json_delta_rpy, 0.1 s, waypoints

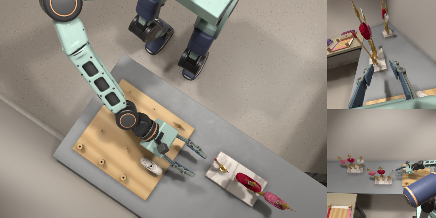R 475 354 898, -2 86 -51, 100 2 0, 56. Base. Camera 516 261 2158, -10 -6 -99, -57 82 0

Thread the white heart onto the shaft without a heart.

{"arm": {"position": {"x": 38.9, "y": -31.3, "z": 0.8}, "rotation": {"roll": -5.0, "pitch": 0.2, "yaw": 0.0}}, "base": {"forward": 0.0, "left": 0.1, "turn_left": 0.0}}
